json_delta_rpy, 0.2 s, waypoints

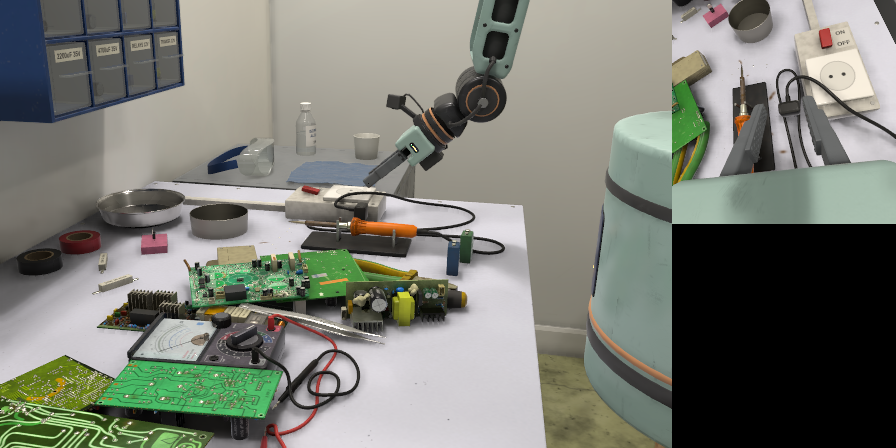R 611 -184 91, 69 30 -65, 40 -92 0, 41. Camera -27 751 388, 57 -76 -31, -80 -60 0

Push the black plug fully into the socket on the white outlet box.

{"arm": {"position": {"x": 13.7, "y": 5.6, "z": -34.8}}}
